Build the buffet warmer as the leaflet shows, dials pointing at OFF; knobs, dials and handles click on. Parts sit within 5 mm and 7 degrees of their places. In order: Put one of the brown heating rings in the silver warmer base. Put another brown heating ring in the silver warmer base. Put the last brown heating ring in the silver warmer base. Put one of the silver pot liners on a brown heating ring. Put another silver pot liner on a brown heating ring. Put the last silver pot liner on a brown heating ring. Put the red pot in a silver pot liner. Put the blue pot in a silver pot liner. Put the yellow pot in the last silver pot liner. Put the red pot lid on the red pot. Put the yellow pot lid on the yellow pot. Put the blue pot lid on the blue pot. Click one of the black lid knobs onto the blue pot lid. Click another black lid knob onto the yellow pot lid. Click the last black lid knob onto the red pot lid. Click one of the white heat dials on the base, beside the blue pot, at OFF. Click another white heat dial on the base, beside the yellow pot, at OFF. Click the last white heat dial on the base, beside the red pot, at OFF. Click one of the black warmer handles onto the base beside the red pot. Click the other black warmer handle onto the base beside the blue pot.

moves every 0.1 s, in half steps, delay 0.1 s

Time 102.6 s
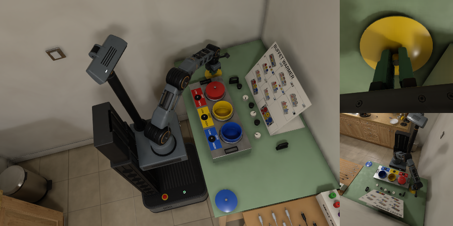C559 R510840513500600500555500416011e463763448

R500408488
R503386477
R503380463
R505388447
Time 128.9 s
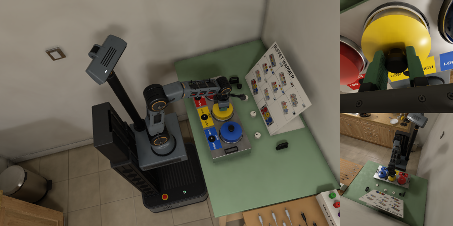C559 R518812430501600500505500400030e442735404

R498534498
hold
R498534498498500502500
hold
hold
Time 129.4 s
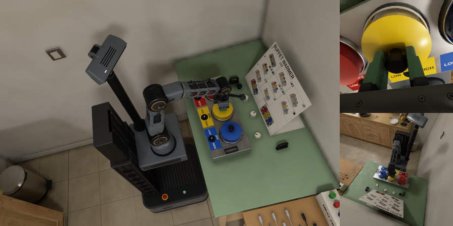C559 R518812431501600501505500400030e442735404

R498526498
R500516500
R500506500
R500498500
hold
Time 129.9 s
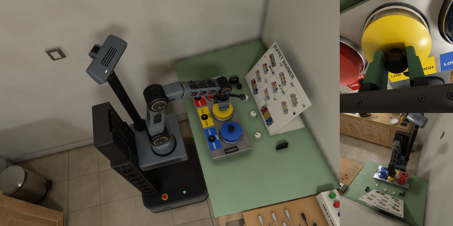C559 R518812431500600500505500400030e442736404

R500498500
hold
R500498500
hold
R500500500
R500502500500500500514
hold
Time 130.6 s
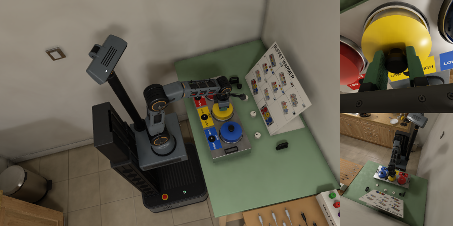C559 R518812431500600500505500400030e442735404

hold
hold
hold
hold
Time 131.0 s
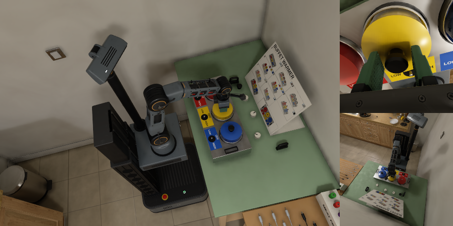C559 R518812431500600500505500400044e442735404

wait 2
R500474500500500500512
R505450505500504500500
R523452537500520500500
R545468575500538500500
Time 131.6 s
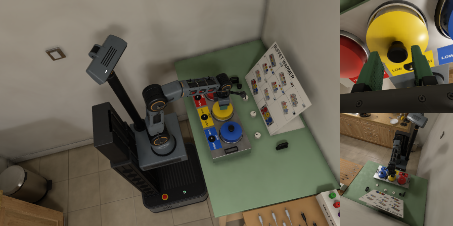C559 R518805432500600500502500400044e441735404

R560486599500548500500
R563498604500552500500
R560526601500552500500
R555554593500552500500
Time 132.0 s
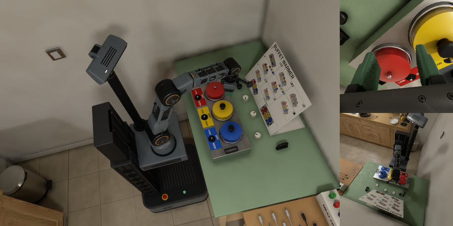C559 R531803453500600500467500406056e455740413

R550576584500552498500
R547586578500552498500
R544588573502550498500
R542586569502548498500
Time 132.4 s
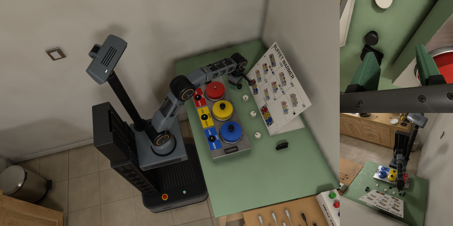C559 R542819471500600499433499426056e470752425

R534570556502538500500
R524550541502528500500
R513526520
R505510505500504498500
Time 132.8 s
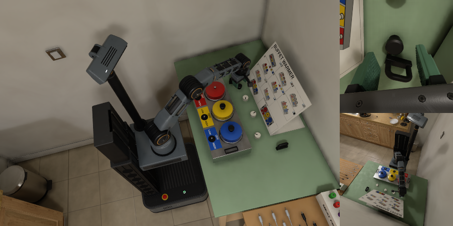C559 R548832482500600500416500445056e479765434

hold
hold
R500514500
R500528500
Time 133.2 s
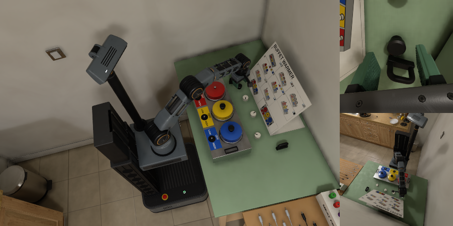C559 R548833482501600500416500445056e480766435

R500534500
R500530498500500500486
R500528498
R500524500
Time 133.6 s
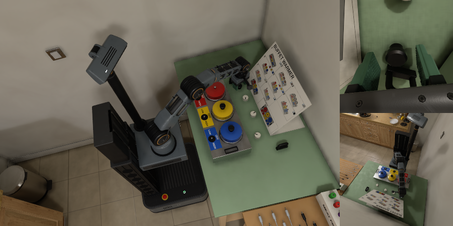C559 R548840482500600500416500445056e481768436

R500514500
hold
hold
R500500500500500500460
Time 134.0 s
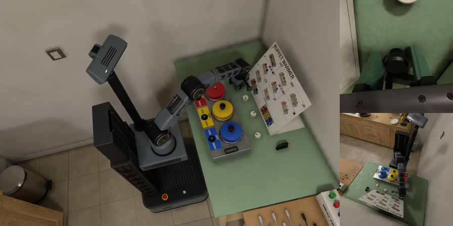C559 R548842482501600500416500445042e481769436

R500500500500500500460
R500500500500500500467
hold
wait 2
R498472498
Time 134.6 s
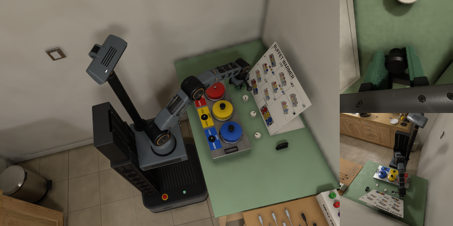C559 R548842482501600500416500445030e481769436

R494440497
R479408491
R466392485
R457380480
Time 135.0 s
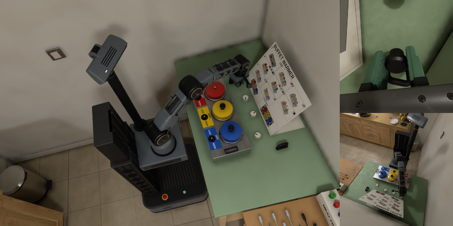C559 R546831481501600500416501445030e478763434

R453380478500500502500
R440392472
R423416466
R403456457
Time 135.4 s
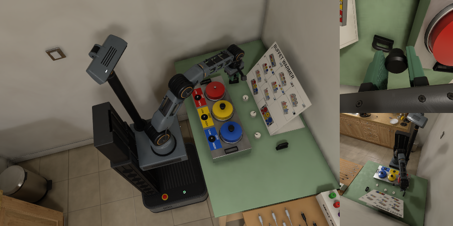C559 R535806476501600500416501445030e466750427

R394494452
R409512458
R433514471
R466510485
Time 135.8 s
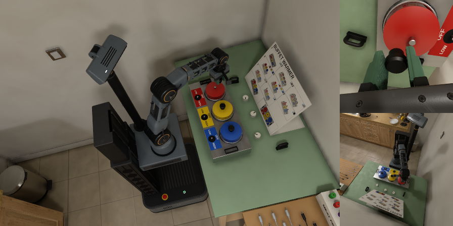C559 R515801467501600500416501445030e448738415

hold
hold
hold
R500504500
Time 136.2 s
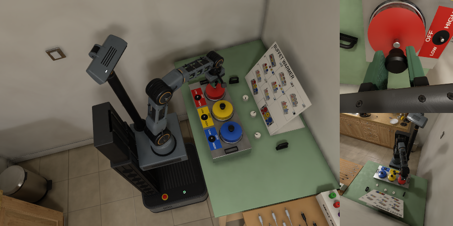C559 R510803465500600500416500445030e445737413

R500520500
R500534500
R500534500
R500526500
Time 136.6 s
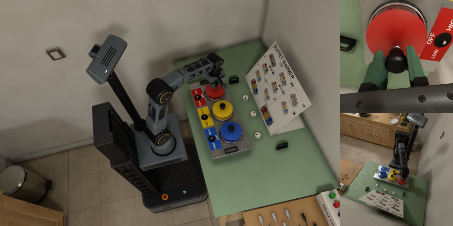C559 R510807465500600500416500445030e446737414

R500522500
R500518500
R500510500
R500504500
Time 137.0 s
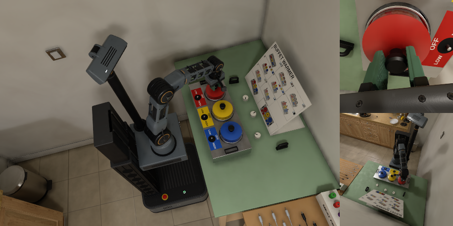C559 R510812465500600500416500445030e447738414

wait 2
R500512498
R500520498
R500528498
R498536498
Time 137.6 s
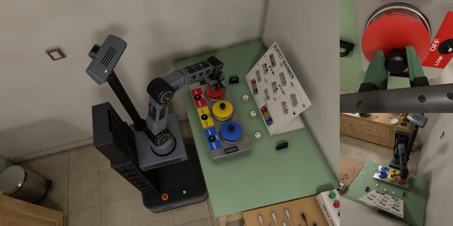C559 R510812465501600501416501445030e447738414

R498536498
hold
hold
R498526498
R500516498
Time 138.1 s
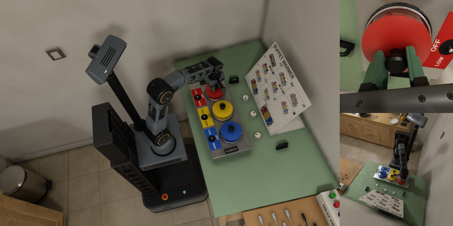C559 R510812465502600501416502445030e447738414

R500506498
R500496498
R500494500
R500496500
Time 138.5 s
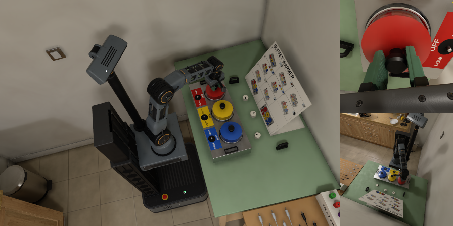C559 R510812465500600500416500445030e447738414

hold
hold
R498500500
R496502501500502500514
hold
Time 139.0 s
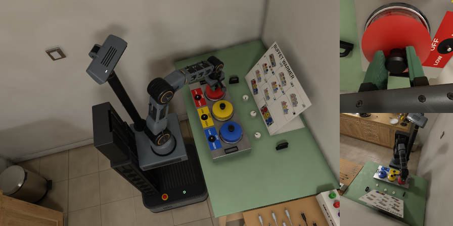C559 R510812465500600500416500446030e447738414

hold
hold
hold
hold
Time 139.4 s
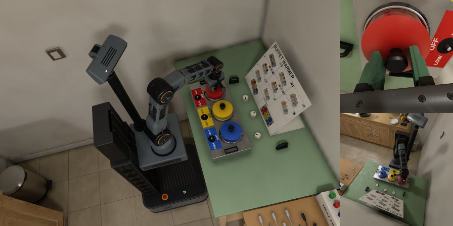C559 R510812465500600500416500446043e446738414

hold
hold
R500474500500498500514
R506450501500496500500
R540450497500484500500
